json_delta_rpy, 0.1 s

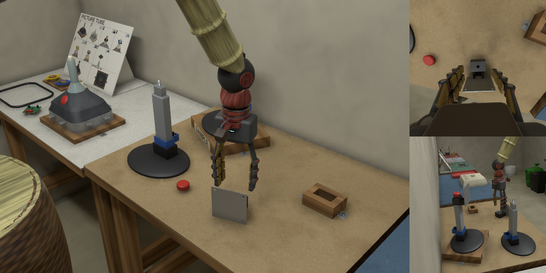R 587 -232 92, -1 0 -100, 18 -98 0, 73. Camera -184 -715 717, 70 52 -48, 58 -81 -3

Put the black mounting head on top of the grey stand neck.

{"arm": {"position": {"x": 0.2, "y": -0.6, "z": -14.0}, "grip": 0.51}}
